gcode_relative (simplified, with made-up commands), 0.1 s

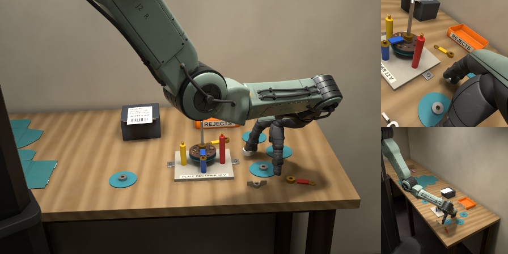R 554 89 891, -23 4 -97, 17 99 0, 115, tips 20 -11 148, 30 123 150, 8 123 150, -14 49 80. Base. Camera -135 -673 1528, 46 76 -47, 84 -54 -5

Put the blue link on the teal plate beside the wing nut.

G91 G1 X0.0 Y0.0 Z0.0 A0.0 B0.0 C0.0 S114.6
